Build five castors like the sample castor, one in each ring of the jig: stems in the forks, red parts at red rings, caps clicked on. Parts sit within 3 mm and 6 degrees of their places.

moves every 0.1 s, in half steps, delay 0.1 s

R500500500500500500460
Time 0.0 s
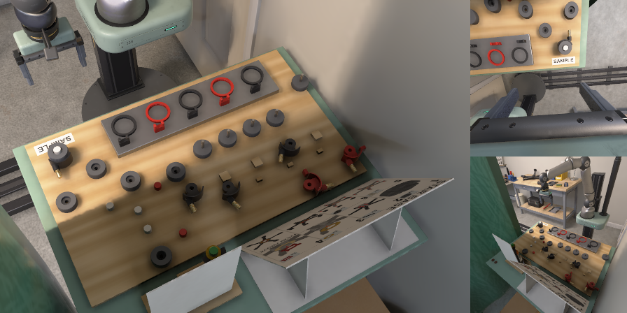C560 R421736436500600500413500451110e432664525

R507492501500500500460
R519480503500500500460
R547478506500500500460
R576484509500500500460
R598492511500500500483
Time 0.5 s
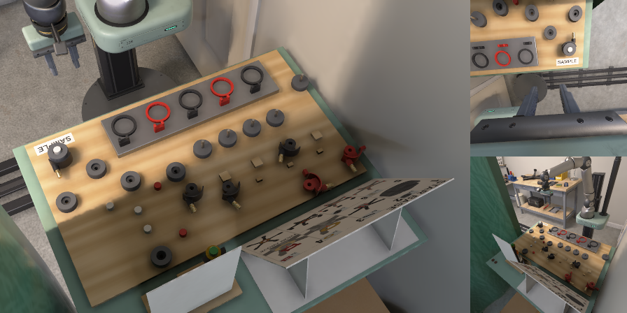C560 R431732437500600500413500451028e435663527

R603496511
R606498511
R606500513
R606500513
R608500512
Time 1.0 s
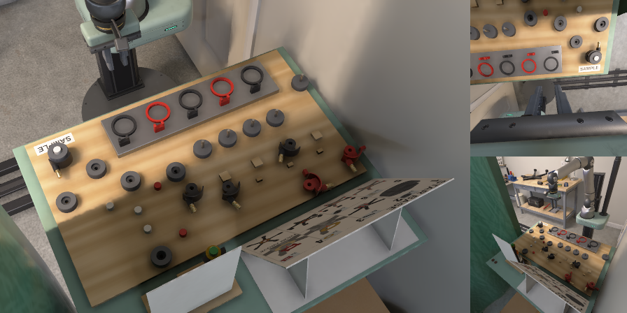C560 R460732441500600500413500452021e440663528

R608500512
R606500511
R606500511
R608500512500500500500
R606500513
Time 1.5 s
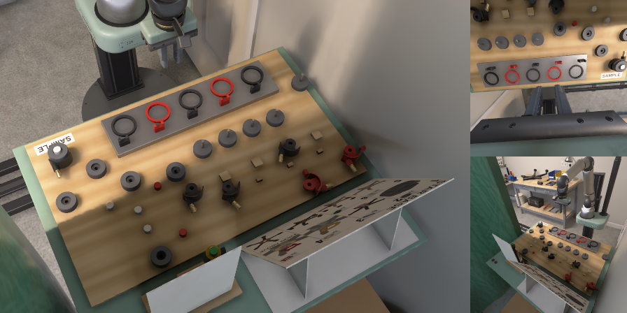C560 R487732444500600500413500452021e444664524

R608500512
R606500511
R608502512
R606502513
R606504513
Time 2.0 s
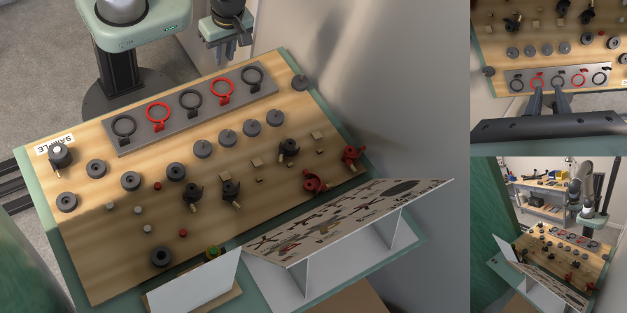C560 R516732448500600500412500452021e454668515

R603516511
R599534510e552536460
R587554508
R573572509
R557588506
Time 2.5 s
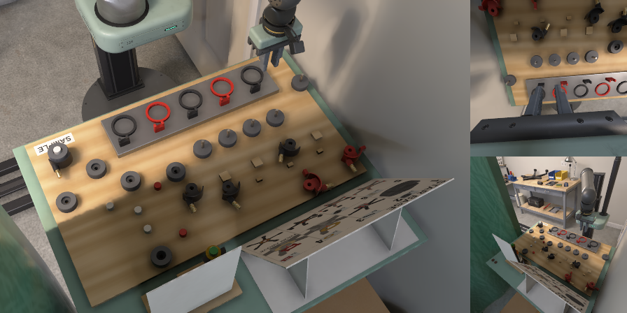C560 R544743451500600500413500452021e471679504

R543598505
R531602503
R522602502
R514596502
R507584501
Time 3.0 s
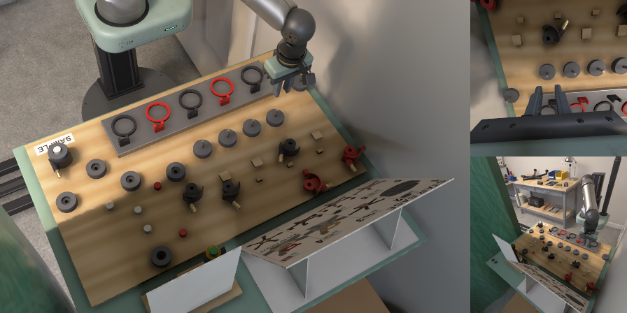C560 R553771452500600500412500452021e479687498

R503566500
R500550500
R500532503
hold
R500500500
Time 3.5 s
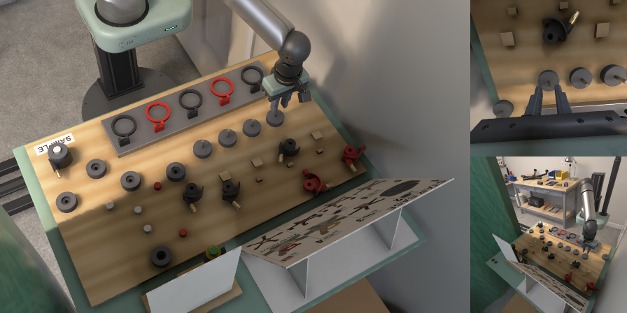C560 R553783452500600500412500452021e481690496

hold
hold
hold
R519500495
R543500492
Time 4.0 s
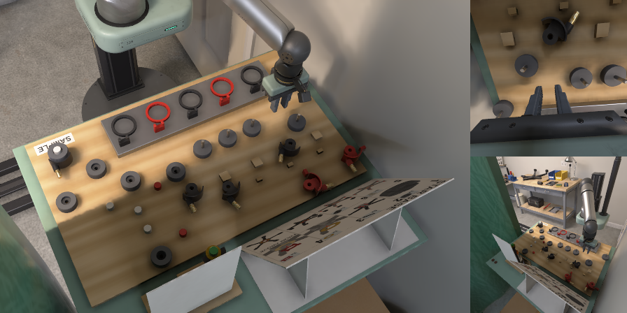C560 R555782452500600500412500452021e483691495

R557504488
R557506488
R543518492
R525532495
R511536496
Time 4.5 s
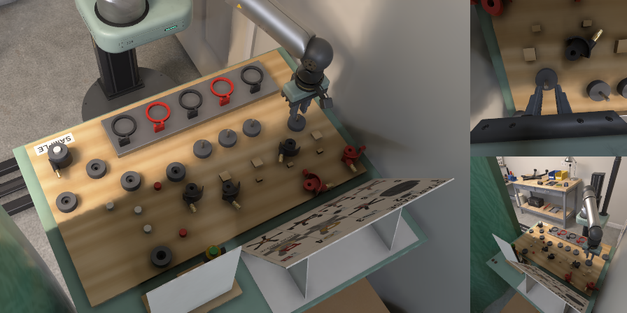C560 R567786449500600500412500452021e492702493

R504532498
R500518500
R499508502
hold
R500500500
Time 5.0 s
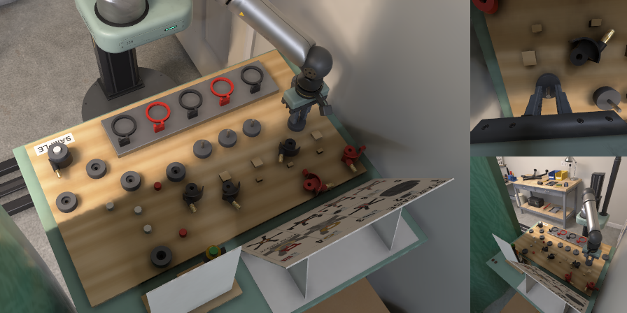C560 R568791449500600500412500452021e493704492

R500500500500500500478
hold
hold
hold
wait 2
R500478500
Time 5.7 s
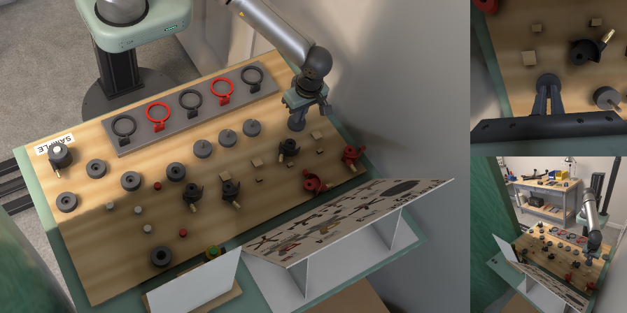C560 R568791449500600500412500452006e493703492

R496454505
R483438520e473460514
R469436537
R452452557
R441476573
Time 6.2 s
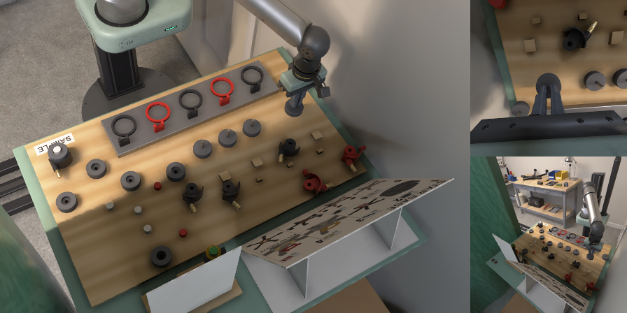C560 R561777457500600500412500452006e485691498

R435492581
R433498582
R435500581
R437502578
R448512566
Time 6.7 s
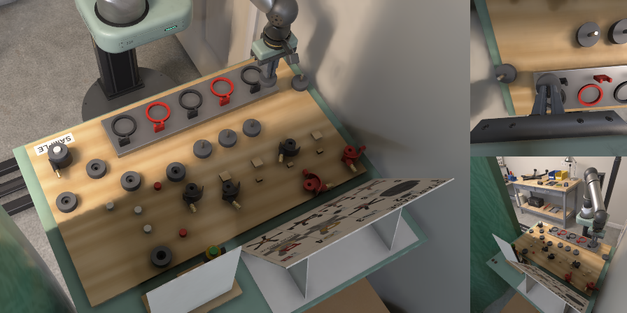C560 R545776477500600500412500452006e473677510

R462526549
R478532529
R490528512
R497516503
hold
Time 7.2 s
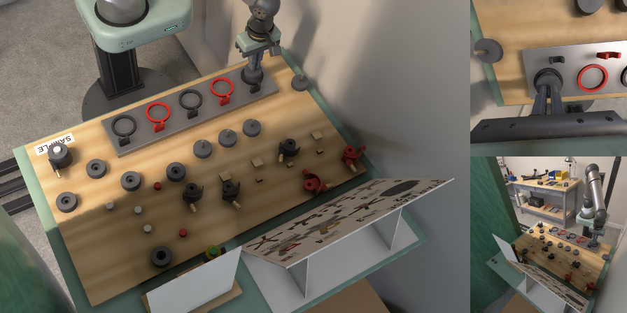C560 R537783486500600500412500452006e469672515

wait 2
R500502500
R500506503
R500510503
R499510502
R499510502
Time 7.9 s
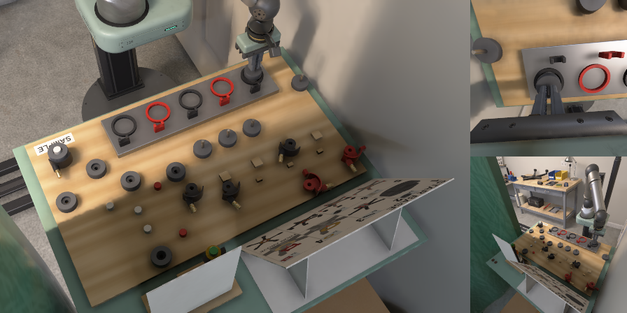C560 R537785487500600500412500452006e470673515

R500510500
R501510498
hold
R500502500500500500516
hold
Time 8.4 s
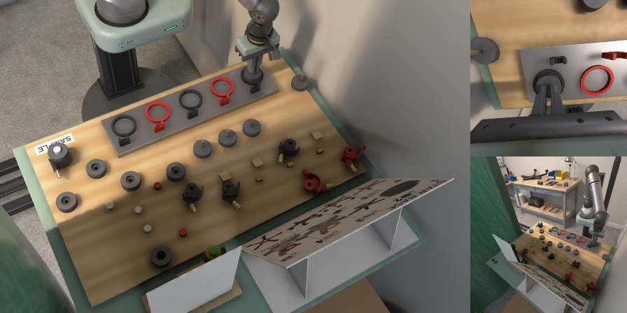C560 R537787487500600500412500452006e471673514

hold
hold
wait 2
R500478500
R501456498500498500500
R511452499501488498500
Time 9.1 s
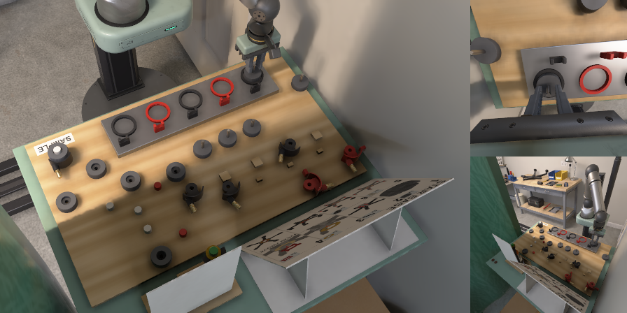C560 R537784487500600500413500452022e470673515

R524462499501476498500
R541474495501456496500e502510478
R556486495501438493500
R560496493502428491500
R561498496501424490500
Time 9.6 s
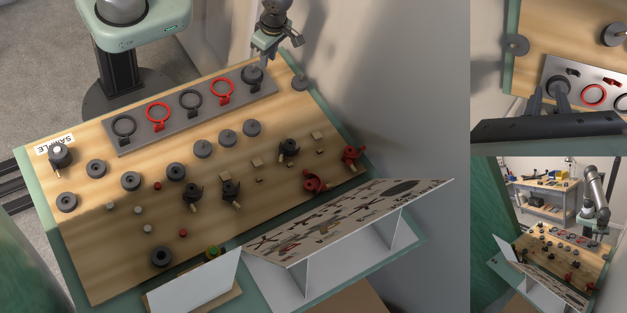C560 R549776486504600502444505417022e471675510

R558500494499422489500
R556502495499422489500
R556504495496424489500
R558508496495424488500
R555514497496430489500
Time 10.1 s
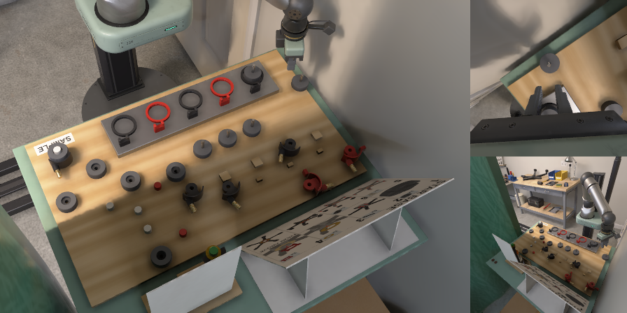C560 R564776485511599506507505400022e475682501

R549520494496442489500
R534524497496458492500
R518524500497474495500
R507516501497488497500
hold
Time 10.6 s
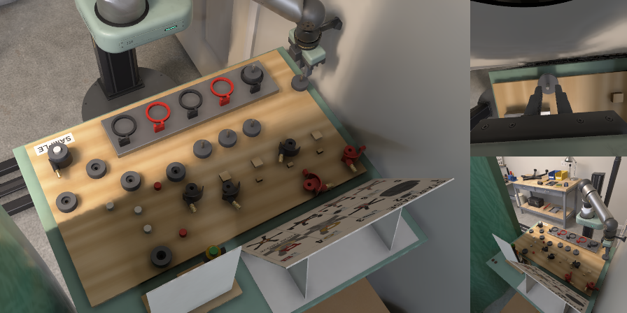C560 R573782484515599508548500412022e481692493

hold
hold
R499520502
R497540503
R497544503
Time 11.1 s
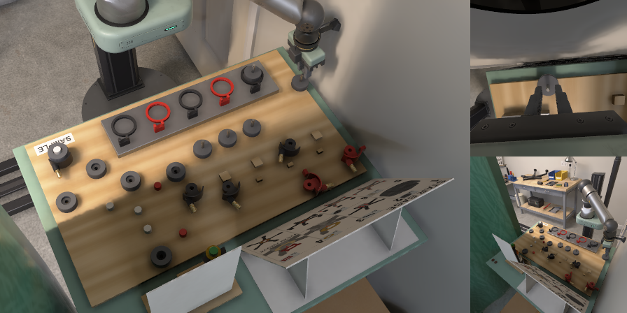C560 R573786484515599508548500412022e482693493

R499532502e504516485
R500518500e502512488
R500508500e501506496
hold
hold
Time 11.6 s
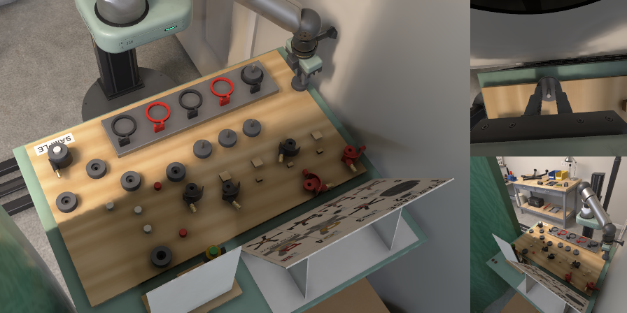C560 R573791485515599508548499412022e482695491

R500500500502500501478
R500500500
hold
hold
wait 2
R498478499500506500500
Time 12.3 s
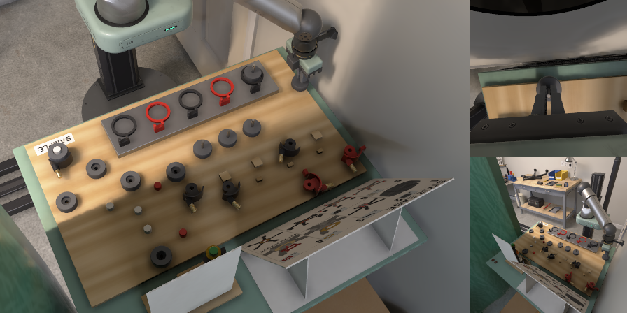C560 R573791485515599508548500412006e483696491

R494454498500514500500
R475434495500530500500
R454428493500546500500
R428438489500560500500
R412458486500568500500
